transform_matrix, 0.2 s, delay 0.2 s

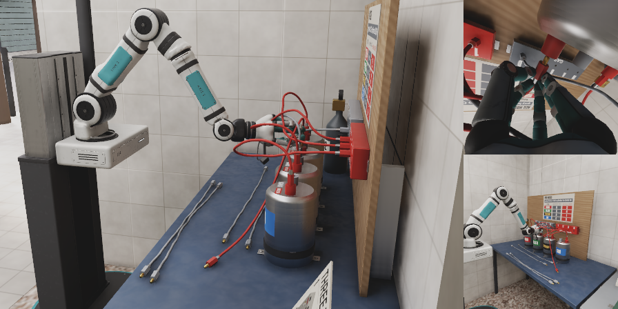R 765 62 275, 96 29 -3, -24 84 50, 8, tips 0 -26 146, 12 -3 152, 2 1 148, -6 3 150, -17 -11 146. Base. Camera 867 -1380 635, -21 93 -29, 97 23 0
matrix: -0.167 -0.235 0.957 0.765 0.468 0.836 0.287 0.062 -0.868 0.496 -0.030 0.275; gripper: 0.008; thumb: 0.000 -0.026 0.146; index: 0.012 -0.003 0.152; middle: 0.002 0.001 0.148; ring: -0.006 0.003 0.150; little: -0.017 -0.011 0.146
base: 0.000 0.000 0.000

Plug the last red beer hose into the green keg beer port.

matrix: -0.170 -0.236 0.957 0.765 0.468 0.835 0.289 0.062 -0.867 0.497 -0.031 0.265; gripper: 0.036; thumb: 0.000 -0.003 0.133; index: -0.034 0.011 0.117; middle: -0.021 -0.028 0.119; ring: 0.022 -0.029 0.118; little: 0.014 0.006 0.123
